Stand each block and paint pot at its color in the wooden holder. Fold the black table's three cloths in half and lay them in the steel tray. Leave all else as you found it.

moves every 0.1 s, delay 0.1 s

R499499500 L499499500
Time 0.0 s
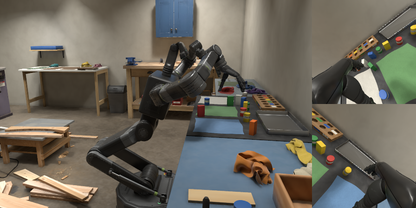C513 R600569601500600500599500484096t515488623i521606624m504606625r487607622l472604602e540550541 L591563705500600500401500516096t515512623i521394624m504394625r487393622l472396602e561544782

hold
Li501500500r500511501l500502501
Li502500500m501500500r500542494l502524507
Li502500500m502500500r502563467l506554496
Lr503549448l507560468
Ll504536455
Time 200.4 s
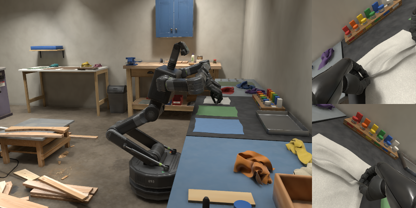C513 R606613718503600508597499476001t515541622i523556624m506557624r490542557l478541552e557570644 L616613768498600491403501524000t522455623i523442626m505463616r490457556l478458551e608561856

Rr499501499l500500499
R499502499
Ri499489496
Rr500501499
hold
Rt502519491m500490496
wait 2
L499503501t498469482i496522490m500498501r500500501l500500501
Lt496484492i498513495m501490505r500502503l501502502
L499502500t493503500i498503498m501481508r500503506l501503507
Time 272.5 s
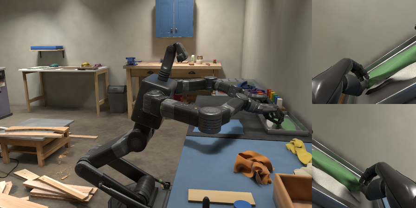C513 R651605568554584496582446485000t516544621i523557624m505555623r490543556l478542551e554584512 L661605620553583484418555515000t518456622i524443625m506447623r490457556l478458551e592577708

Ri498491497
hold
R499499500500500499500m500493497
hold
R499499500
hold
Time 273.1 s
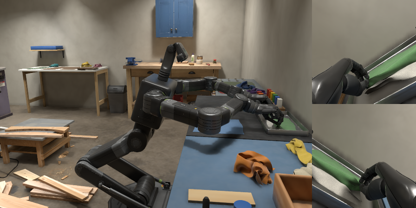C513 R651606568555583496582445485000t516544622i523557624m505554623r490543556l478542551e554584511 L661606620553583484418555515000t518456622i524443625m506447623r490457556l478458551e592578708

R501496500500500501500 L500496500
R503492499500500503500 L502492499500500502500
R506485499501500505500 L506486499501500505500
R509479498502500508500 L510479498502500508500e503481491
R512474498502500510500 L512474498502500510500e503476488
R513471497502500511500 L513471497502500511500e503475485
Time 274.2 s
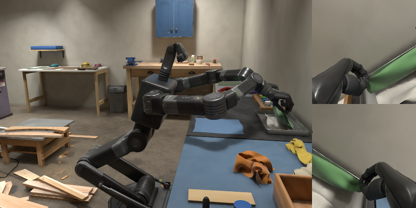C513 R659588566530595501594471482000t516544622i523557624m505554623r490543556l478542551e562567522 L669588619528595489406530518000t518456622i524443625m505447623r490457556l478458551e594562697

R499472500502500512500 L499471500502500512500
R493472501502500512500 L493472501502500512500
R487474503502500512500 L487474503502500512500
R480479504502500511500 L480480504502500511500e497484491
R475485505502500509500 L475485505502500509500e496486499
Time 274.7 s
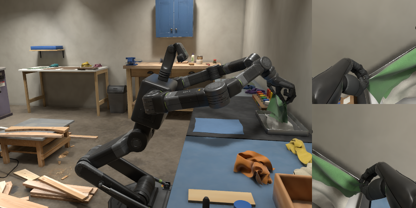C513 R656576567510599504598490482000t516544622i523556624m505554623r490543556l478542551e564558529 L666576619509599492402510518000t518456622i524443625m505447622r490457556l478458551e593554690

R473491505501500508500 L473490505502500508500
R474494505501500506500 L474494505502500506500
R479496504501500505500 L479496504501500505500
R485497503501500503500 L485497504501500503500
R491498502500500502500 L491498502
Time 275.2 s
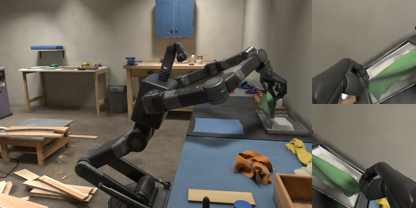C513 R645573569500600506598501482000t516544622i523556624m505554623r490543556l478542551e562556527 L655573621499600494402500519000t518456622i524443625m505447622r490457556l478458551e592551692

hold
R498498500500500501500 L498499500500500501500
hold
hold
hold
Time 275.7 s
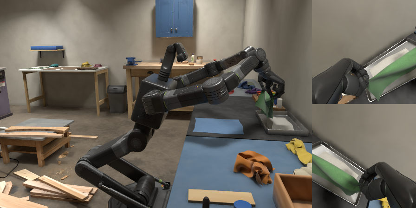C513 R643572569498600507598503482000t516544622i523556624m505554623r490543556l478542551e562555527 L653572622496600495402497518000t518456622i524443625m505447622r490457556l478458551e592551693

hold
hold
hold
hold
hold
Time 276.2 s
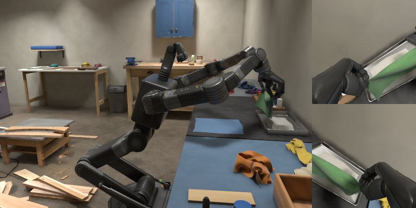C513 R643572569498600506598503482000t516544622i523556624m505554623r490543556l478542551e562555527 L653572622496600495402497519000t518456622i524443625m505447622r490457556l478458551e592551693

hold
hold
hold
hold
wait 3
R502500500 L502499500
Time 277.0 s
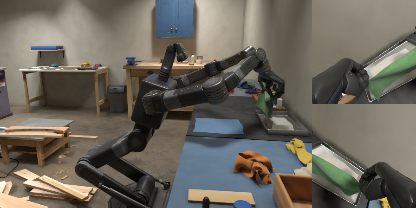C513 R643572569498600506598503482000t516544622i523556624m505554623r490543556l478542551e562555527 L653572622496600495402497519000t518456622i524443625m505447622r490457556l478458551e592551693

R505500500500500499500 L505500501500500499500
R511501501 L511501501
R515501502500500498500 L515502502500500498500
R518503502500500498500 L518502502499500498500
R519504501499500497500 L519503502499500498500
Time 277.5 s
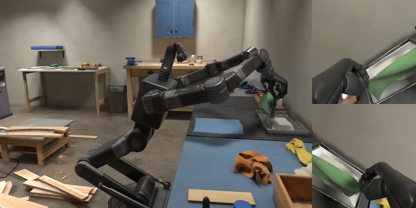C513 R648573570499600506598502482000t516544622i523556624m505554623r490543556l478542551e563555529 L658573622498600495402499519000t518456622i524443625m505447622r490457556l478458551e592551691

R519506501499500497500 L518505501499500497500
R517509500499500496500 L517509500500500497500
R514513499499500496500 L514512499499500496500
R512516498499500496500 L512514498499500496500
R512516497499500495500 L511515498499500495500
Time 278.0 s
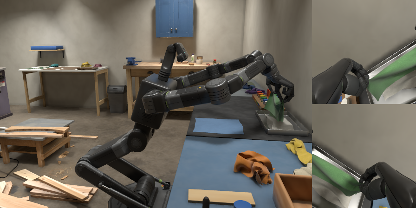C513 R658579569505600505598496482000t516544622i523556624m505554623r490543556l478542551e566558534 L667578622503600493402504519000t518456622i524443625m505447622r490457556l478458551e594555689

R512516497500500494500 L511516498499500495500e502510501
R512516497499500494500 L511516498499499494500e502508501
R511516497499499494500 L510516497499499494500
R511516497499499493500 L510516497499499493500
R511515496499499493500 L510516497498499492500
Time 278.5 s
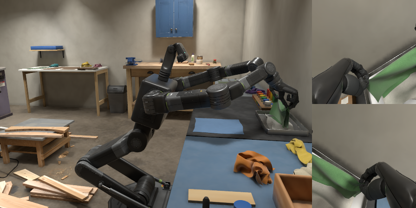C513 R664586568513599504598488483000t516544622i523556624m505554623r490543556l478542551e567563532 L673586621511599492402512518000t518456622i524443625m505447622r490457556l478458551e595558690

R511516497499499492500 L509516497498499492500
R511516497498499492500 L509517497498498491500
R509516497498499491500 L507516497499498491500
R507513497499499492500 L506514497499499492500
R505509497499499494500t501514494 L503510498499500494500
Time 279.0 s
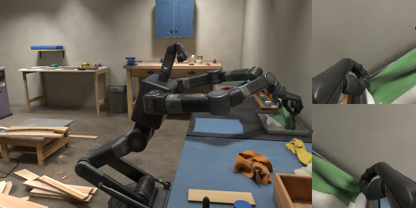C513 R670595567527596502595474485000t516544622i523556624m505554623r490543556l478542551e566570529 L678594619525596490405527515000t517456622i524443625m505447622r490457556l478458551e596565692

R503505498499499496500 L502506499499500496500
hold
R499500500
hold
hold
hold
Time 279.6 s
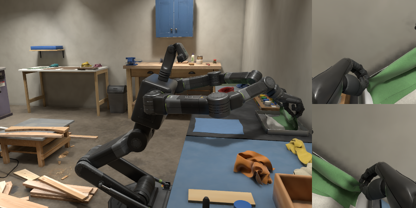C513 R671596566530595501594470486000t516544622i523557624m505554623r490543556l478542551e566571528 L679596619529595489406530515000t517456622i524443625m505447622r490457556l478458551e596567692

R498496500501500501500 L498496500500500501500
R496492500501500502500 L497493500500500502500
R494486501501501504500 L495487501501500503500
R492482502501501505500 L494484501501500504500
R491479502501501506500 L493482501501501506500
R490478502501500507500 L493482501501501507500
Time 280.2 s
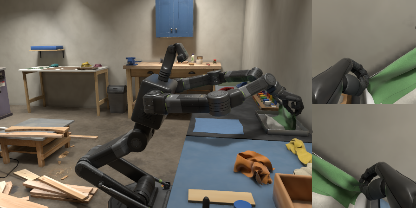C513 R669592566525597502596476485000t516544622i523557624m505554623r490543556l478542551e566568529 L678592619524596490405526515000t517456622i524443625m505447622r490457556l478458551e596564691

R490478502501501508500 L493480502501501506500e499487492
R489479503501501507500 L492481502501501506500
R488479502501502506500 L492481502501501506500
R488479502501502506500 L492481501501501506500
R487480502501502506500 L492481501501502505500
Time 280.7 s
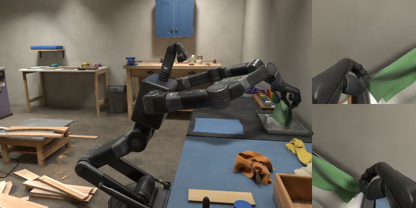C513 R665583567515599504597486483000t516544622i523557624m505554623r490543556l478542551e567562532 L675585620515598491403516517000t518456622i524443625m505447622r490457556l478458551e595559689

R486481503501502505500 L492481502501502505500
R486481503501502504500 L492482502501502504500
R485482503501503505500 L491481502502502504500
R483486503501503505500 L489483502502503504500
R480491504501503504500 L487485502501503505500
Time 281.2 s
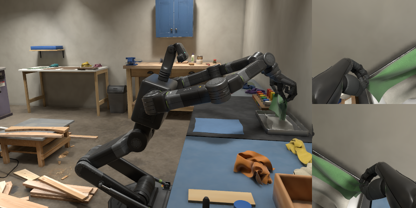C513 R658574569506600505597495478000t516544622i523557624m505554623r490543556l478542551e566555535 L671576621506600493402508521000t518456622i524443625m505447622r490457556l478458551e594554686

R478494505501503504500 L485490503501504505500
R478496505501504504500 L483493504501504505500
R478499505501504504500 L482497504501504504500
R480503504501503503500 L482501504501504504500e498499509
R488509502500502502500 L488507502501503503500
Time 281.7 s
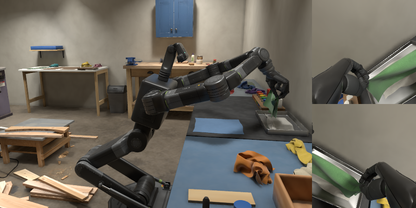C513 R648573571500600507596501473000t516544622i523557624m505554623r490543556l478542551e564554531 L663572622498600494404500527000t518456622i524443625m505447622r490457556l478458551e593552689

R497515500 L496512501
R504520499500500501500 L502516499
R508520499 L505518499
R510518497500498500500 L505517499500499500500
R511516497500496499500 L504516499500497499500
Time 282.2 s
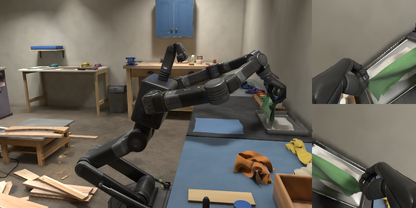C513 R648580571499600507596503472000t516544622i523557624m505554623r490543556l478542551e564557530 L663578622496600495404498529000t518456622i524443625m505447622r490457556l478458551e593555690

R512516496500495498500 L504517499500496499500
R513516496500495498500 L504517498499495498500
R513516496499495498500 L504517498499494498500
R513515496499495498500 L504517498500494498500
R513515496500495498500 L505516498500494498500
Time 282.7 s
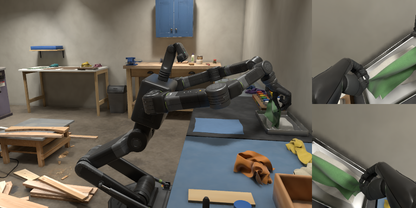C513 R655589569500600506598501480000t516544622i523557624m505554623r490543556l478542551e566563530 L665588621498600494402500521000t517456622i524443625m505447622r490457556l478458551e595560690

R513515496500495498500 L505517497500495498500
R513515496500495498500 L505516497499495498500e502506496
R513515496500496497500 L505515497499496498500
R512513496500496497500 L505513497500496498500
R510511496 L504512497500497498500
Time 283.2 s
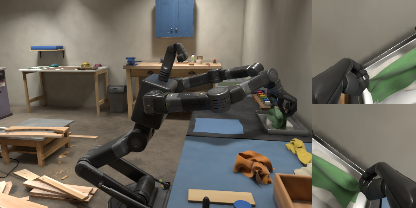C513 R662596567503600506599498487000t516544622i523557624m505554623r490543556l478542551e567568531 L669596620502600493401503513000t517456622i524443625m505447622r490457556l478458551e596563689

R507507497499498499500 L503509498500498498500
R504504498 L502506499
R501502499500499499500 L500502500500499499500
hold
hold
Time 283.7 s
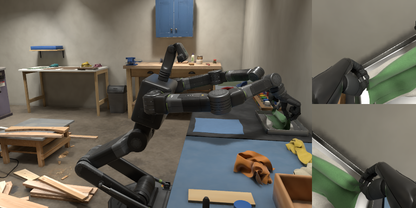C513 R665600566504600505599497490000t516544622i523557624m505554623r490543556l478542551e568569533 L670600619504600494401505511000t517456622i524443625m505447622r490457556l478458551e596564688

hold
hold
R500500500 L500500500
R501502500 L501501499
R503504499500499499500 L502503498500499499500
R504506498500498498500 L502504498
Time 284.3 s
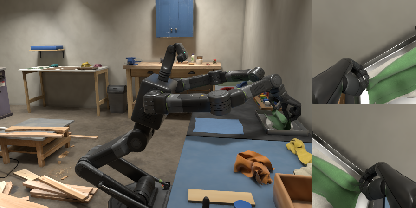C513 R666601566505600506599496491000t516544622i523557624m505554623r490543556l478542551e568570533 L671600619505600494401505510000t517456622i524443625m505447622r490457556l478458551e596564688

R505506497 L503506498500498498500
R506507497499499498500 L503506498500498498500
R506507498499499498500 L503507498500498498500
R506508498500498498500 L503506497499498498500
R506507497500498497500 L503506497499499497500
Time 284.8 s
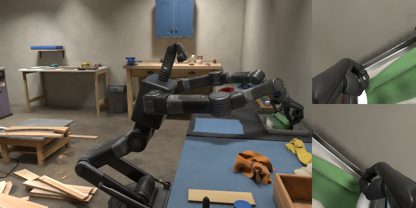C513 R669604565507600505599493493000t516544622i523557624m505554623r490543556l478542551e569572533 L673604618507600494401507507000t517456622i524443625m505447622r490457556l478458551e597566687

R506507497500498497500 L502506497500499497500
R505506497500499496500 L502506498500499497500
R504506498500499497500 L501505498500499497500
R502504498500500497500 L501504499
R501502499 L500502499500499498500
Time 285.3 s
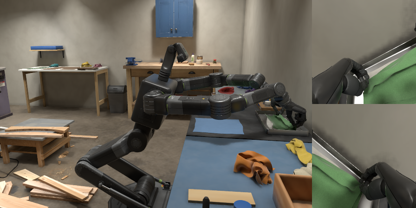C513 R672608564512599506599489495000t516544622i523557624m505554623r490543556l478542551e569575533 L674607617512599493401512506000t517456622i524443625m505447622r490457556l478458551e597568686

R500500499500500499500
hold
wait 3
R499498500499500499500 L500499500500501499500
R499498500499500498500 L502499500500501498500
R500497500500501497500 L504499500500502497500
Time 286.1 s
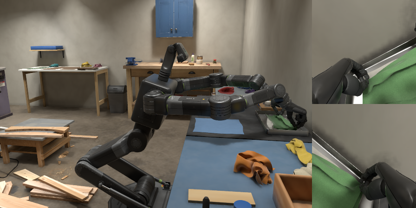C513 R673608563513599506599487495000t516544622i523557624m505554623r490543556l478542551e569575533 L675607616513599493401514505000t517456622i524443625m505447622r490457556l478458551e597568686

R500497500500502496500 L505499500499502496500
R501497499500503495500 L506499499499502495500
R501497499499502494500 L506499499499502494500
R501497500500502494500 L506499499500502494500
R500498500500502495500 L505500499500502495500e500501498
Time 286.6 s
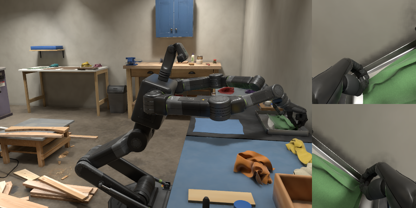C513 R674608563521598504598479492000t516544622i523557624m505554623r490543556l478542551e568576530 L678607616520598492403521508000t517456622i524443625m505447622r490457556l478458551e597570687

R500498499 L504500499
R500498500499501498500 L502499500499501498500
L500499500
L500499501500500499500
hold
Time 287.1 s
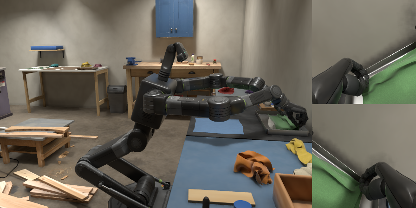C513 R675607563525597503596475490000t516544622i523557624m505554623r490543556l478542551e567576530 L680608616524597491404525510000t517456622i524443625m505447622r490457556l478458551e597570687

hold
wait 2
R499498500 L498498500t500486494m500505498
R499497500t501508497i499495498m500497498r500499501l500499501 L498497500t499492497i498506498m500501500r500501502l500501501
Rt499495501i500502500m501504501r500498505l501498503 Lt498505501i499499500m501495502r501503504l501502503
Rt499487503i501506501m501509502r500499506l501498507 Lt498513502i500494500m501490502r500502508l501502505
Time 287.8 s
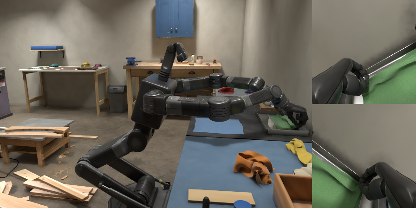C513 R675607563525597503596475491000t516544622i523557624m506555624r490542558l478541552e567576530 L680607616525597492404525510000t517456622i523443625m506446623r490459558l478460553e597570687

Rt499485503i501507501m501509502r500499504l501499504 Lt498515502i500493500m501490502r500501507
Rr500500502 Lm500493501
Rt500496500i500502500r500500502l500500502 Lt499504501m500498501r500500502l500500502
Rr500500502
R498498500r500500502 Lr500500501l500500502
R498495500r500500502l501500501 L499496500
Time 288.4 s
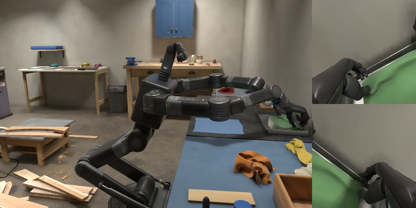C513 R675607563525597503596475490019t515530624i524564625m507564626r490541564l478539558e567576530 L680607616524597492404525510020t515471624i524436625m506436626r490460565l479461558e597570687

R497491500t500498500i500502500m500502500 L499492500500501500500t500501500i500499501m500499500l500500501
R496485501500501500500r500499501 L498485500m500498500
R494480501i500502500 L497480501500502500500i500499500
R491477502501502500500t500498500i500502500m500501500 L493477502t500502500i500498500m500498500
R487478503501502501500m500502500 L490477503500502501500t500501500i500499500m500500499
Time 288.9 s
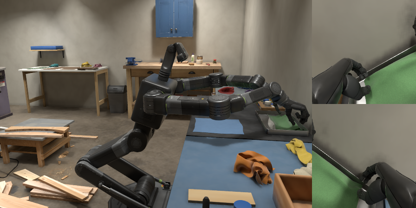C513 R674602563525597503596476490023t515528624i524566625m507566626r490540566l479539559e567574530 L680603616524597491404525511022t515471625i524435626m506434626r490460566l478461559e597568687

R483479505500502502500t500498500i500502500 L487479504500502502500t501503500i500498500m500498500
R482480505500502502500t500498500m500502500 L486479505500502502500t501501500i500499500m500499500
R480482505500502502500t500498500i500502500 L484480505500502502500t500503500i500497500m500497500e497489508
R479483505500502502500t500498500m500502500 L482482505501502502500t500501500i500499500m500499500e497489508
R477486505500502502500i500502500 L480485506501502502500t500503500i500498500m500497500e496491511
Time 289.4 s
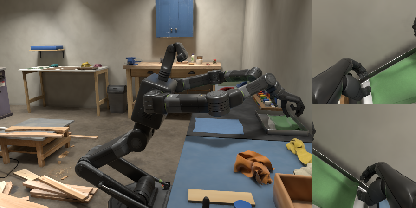C513 R666593565523597503597478486029t515525624i524569625m507569626r490540566l479539559e564568526 L674593617521597491404523514028t515475625i524432626m506432625r490460566l478461559e595562692

R476488505500502502500t500498500m500502500e495498492 L478489506500502502500t500501500i500499500m500499500e496494512
R475490505501502502500 L477490506500502502500t500502500i500498500m500498500
R475492506t500498500i500501500 L476491505t500501500
R477492505501501502500i500501500m500501499 L478491505500501502500t500502500i500498500m500498500
R480493505500501502500i500501500 L481492504500501502500
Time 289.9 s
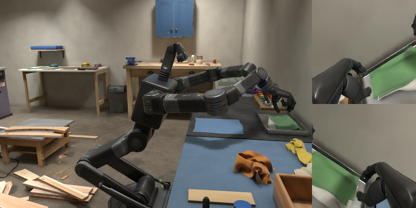C513 R656588567520598503597480483033t515523624i524571625m507571626r490540566l479539559e561567522 L665588620519598491404520517032t515477624i524430626m507429625r490460566l478461559e593560697

R484494503m500501500 L485494504
R489496503 L490496502
R494497501 L494497501
hold
hold
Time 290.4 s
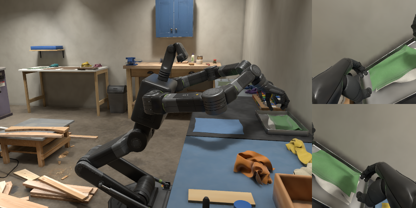C513 R649586568519598503597482482035t515522624i524571625m507572625r490540566l479539559e560565519 L658586621517598491403518518035t515478624i524428626m507428625r490460566l478461559e592558701

hold
R492499500500500501500t500499500i500501500 L492499500t500501500i500499500m500499500
R483499500t500498500i500502500m500502500 L484499499500500501500t500502500i500498500m500498500
R471499499501500502500 L471499498501500502500
R462499498501500503500t500497500i500502500m500502500 L462499497501500503500t500502500e496494507
R455500497501500504500 L455500497501500504500t500502500i500499500m500499500
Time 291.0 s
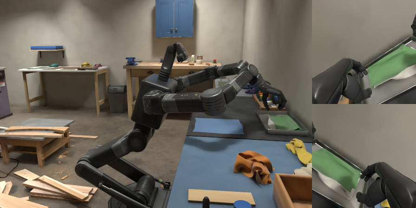C513 R644586568518598503597483482038t515521624i524573625m507574625r490540566l479539559e558565517 L653586621516598491403517518038t515479624i524427626m507426625r490460566l478461559e591558702

R453500497500500504500t500497500i500502500m499502500 L453500497501500504500t500502500i500498500m500498500
R452500498501499505500i500502500 L451500497501500504500t500502500
R452500498501499505500t500498500i500503500m500503500 L451499497501500504500i500498500m500498500
R451500498501500505500m500502500 L451500497501500505500t501502500i500498500m500498500e497491500
R451500498500500504500t500498500i500502500m500502500 L451500497501500505500
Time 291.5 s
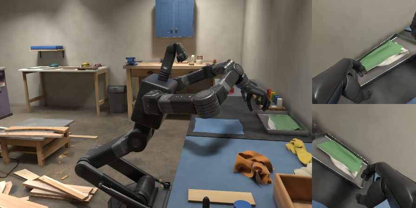C513 R622587567511599504598489482044t515517624i524576625m506576625r490540566l479539559e548565507 L631587619511599492402512518042t514482624i524424626m507424625r490460566l478461559e589555705

R452499498501500505500 L451500497501500505500t500503500i500498500m500498500
R451500498501499505500t501497500i500502500m500502500 L451501496501500505500
R452500498501499505500 L452501496501500504500t500503500i500498500m500498500
R452502499500499504500i500502500m500502500 L452503497501500504500i500498500e500490491
R454509499500500504500 L453508498m500498500e500491491
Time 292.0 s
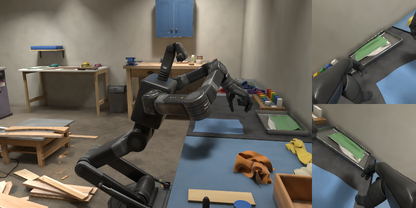C513 R597588565505600506598496483050t515514624i524579625m506580625r490540566l479539559e537565498 L606587617503600493402504518049t515486624i524421626m507421626r490460566l478461559e589550703

R456516499 L457516498500500503500t500501500e502495489
R464522499501500502500 L464522499
R471523500 L472524499
R481518501 L480519500
R487512501 L487513500
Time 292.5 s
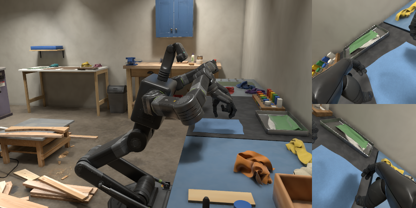C513 R580596565502600506598499483051t515514624i524580625m506580625r490540566l479539559e529569493 L589596616501600493402502518052t515487624i524420626m507420625r490460566l478461559e590550698

R493506500 L493506501
hold
R499499501
hold
hold
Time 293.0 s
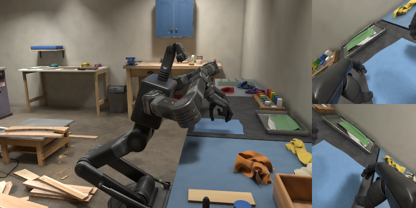C513 R578599564502600506598500483051t515514624i524580625m506580625r490540566l479539559e527570493 L587599616500600493402501518052t515487624i524420626m507420625r490460566l478461559e591551698

hold
R499503501 L499503501
R499509501 L499508501
R499517501 L499517501
R499522501 L499522501
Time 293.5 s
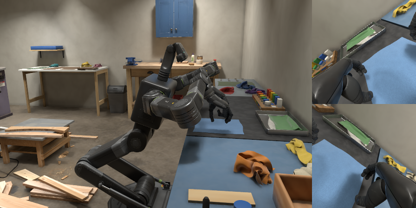C513 R578601565501600506598500483052t515514624i524580625m506580625r490540566l479539559e527570493 L587601616500600493402501517052t515487624i524420626m507420625r490460566l478461559e591552697

R498524501 L498524500
R499521500e496508498 L498522500
R500516500 L498516501
R501509500500500500500 L499510501
R500504501 L500504501
